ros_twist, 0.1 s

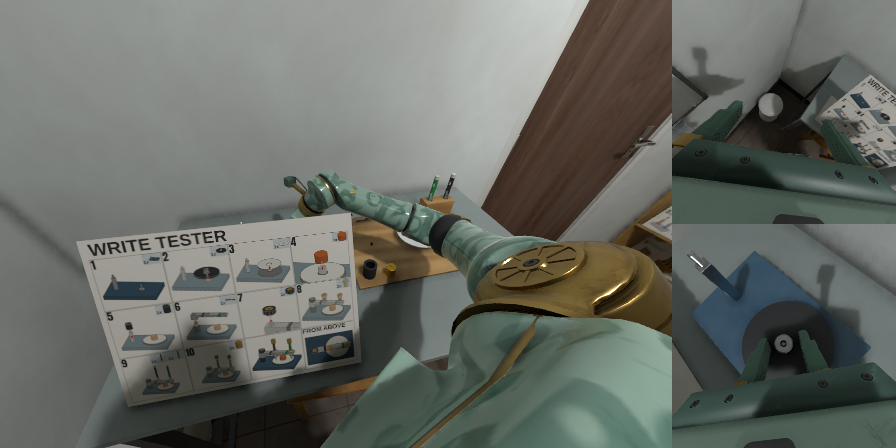R 575 -292 58, 53 25 -81, 43 -90 0, 41. L 320 391 409, 68 -9 -73, -8 -100 5, 110. Base. Head -43 41. Camera 121 -57 503, 56 -52 -65, -68 -73 0

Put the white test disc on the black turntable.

right_twist: {linear: {x: -0.009, y: -0.001, z: 0.137}, angular: {x: 0.03, y: -0.01, z: -0.04}}
right_gripper: {position: 0.041}
left_twist: {linear: {x: 0.000, y: 0.000, z: 0.000}, angular: {x: 0.00, y: 0.00, z: 0.00}}
left_gripper: {position: 0.110}
cmd_vel: {linear: {x: 0.000, y: 0.000}, angular: {z: 0.00}}
head: {pan: 0.00, tilt: 0.00}
